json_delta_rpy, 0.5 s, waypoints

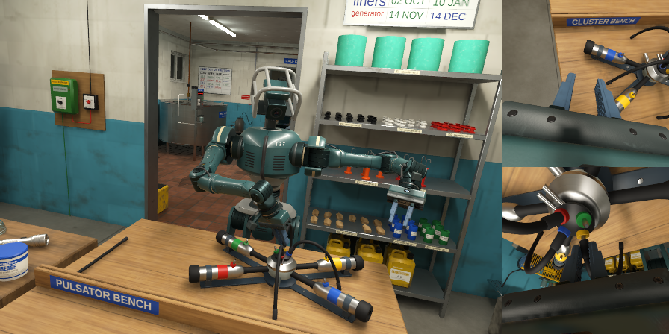R 440 146 134, -25 41 -88, -49 -84 -25, 13. L 420 502 258, 65 -26 -71, -36 -93 1, 32. Base. Camera 1449 230 633, -95 -21 -24, -23 97 8

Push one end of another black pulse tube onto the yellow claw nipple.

{"right": {"position": {"x": 11.9, "y": 0.1, "z": -23.5}, "rotation": {"roll": -1.2, "pitch": -1.7, "yaw": -0.8}, "grip": 0.00}, "left": {"position": {"x": 1.4, "y": 0.5, "z": -0.7}, "rotation": {"roll": 0.0, "pitch": 0.1, "yaw": 0.0}}}
